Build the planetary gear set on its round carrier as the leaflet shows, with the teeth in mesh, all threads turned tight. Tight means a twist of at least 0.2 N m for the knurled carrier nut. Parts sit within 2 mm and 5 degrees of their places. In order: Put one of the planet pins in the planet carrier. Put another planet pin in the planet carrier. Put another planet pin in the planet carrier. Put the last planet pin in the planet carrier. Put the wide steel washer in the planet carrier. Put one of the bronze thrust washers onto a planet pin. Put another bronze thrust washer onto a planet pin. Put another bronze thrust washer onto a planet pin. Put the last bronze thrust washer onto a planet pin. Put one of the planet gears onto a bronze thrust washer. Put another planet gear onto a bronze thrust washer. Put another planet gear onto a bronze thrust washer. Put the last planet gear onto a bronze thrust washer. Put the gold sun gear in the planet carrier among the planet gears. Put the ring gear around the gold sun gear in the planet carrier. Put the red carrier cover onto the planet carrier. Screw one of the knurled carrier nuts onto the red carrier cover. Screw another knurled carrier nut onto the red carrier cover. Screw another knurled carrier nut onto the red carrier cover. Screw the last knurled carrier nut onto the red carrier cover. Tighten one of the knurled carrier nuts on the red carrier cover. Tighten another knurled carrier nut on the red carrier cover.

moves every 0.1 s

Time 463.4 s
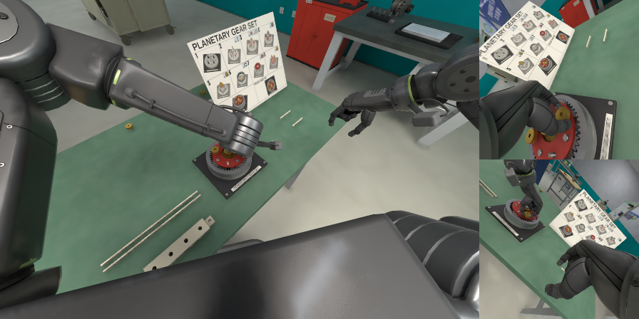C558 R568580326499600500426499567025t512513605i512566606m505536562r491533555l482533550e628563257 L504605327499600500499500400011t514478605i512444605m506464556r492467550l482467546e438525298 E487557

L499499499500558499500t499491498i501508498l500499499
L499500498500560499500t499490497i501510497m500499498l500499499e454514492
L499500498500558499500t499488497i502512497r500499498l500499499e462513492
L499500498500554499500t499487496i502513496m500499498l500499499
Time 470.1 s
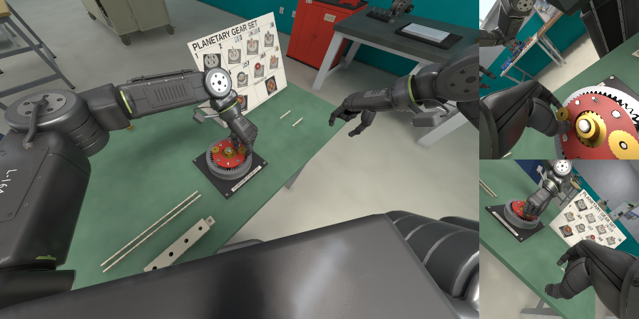C558 R568581326500600500426499567025t512513605i512566606m505536562r491533555l482533550e628563256 L504605327501600500420501560016t513481605i512443605m506462553r492465547l482465542e426554301 E487557

hold
hold
Li500499500m500501504r500502502l500501501
Li500499500m500500505r500501505l500502504
Li500499500m500500505l500501503
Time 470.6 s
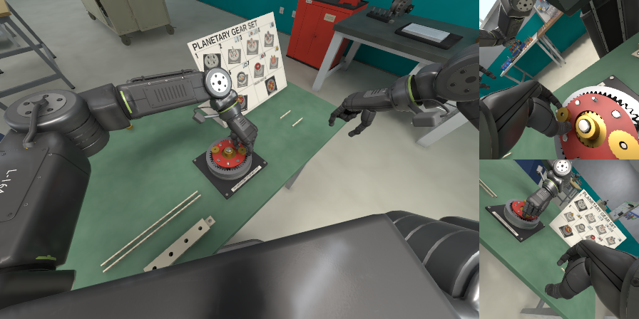C558 R568580326500600500426499567025t512513605i512566606m505536562r491533555l482533550e628563256 L504605326501600500420501560017t512481605i512441605m506463556r492466550l482467545e426554301 E487557

Lm499500505r500500503l501501505
Lm499500505r500500502
Lm500500502r500500502
Lm500500502
Lr500500502l500500501
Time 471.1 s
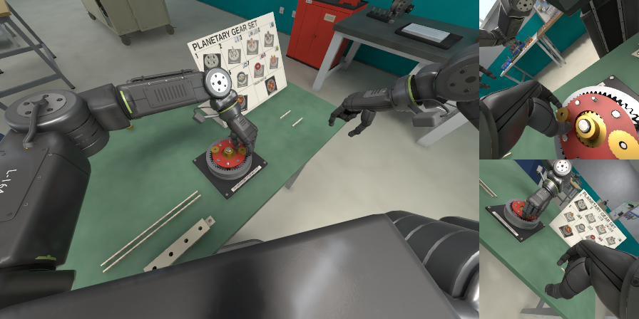C558 R568580326500600500426499567025t512513605i512566606m505536562r491533555l482533550e628563256 L504605326500600500420501560017t512481605i513440605m505463561r492466553l482467549e426554301 E487557

L499500498500492500500l500500501
L498500498501474500500m500500501r500500502l500500501
L498500498501456501500e470480488
L498499499501445500500
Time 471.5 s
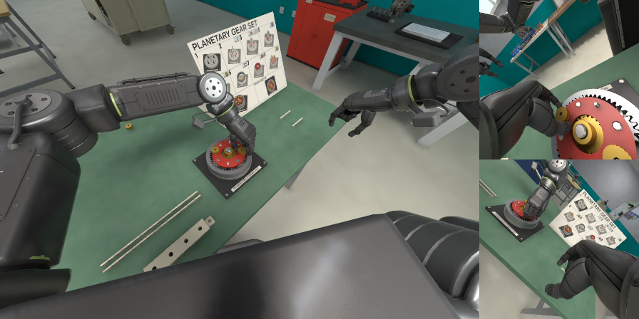C558 R568580326499600500426499567025t512513605i512566606m505536562r491533555l482533550e628563256 L504606326499600500407499538017t512481605i513440605m505464562r492466555l482467550e421552299 E487557

L499498499500444499500
L500497499500449498500
L500498498500454499500t501501499e512435490
L499499498500457499500e523436491
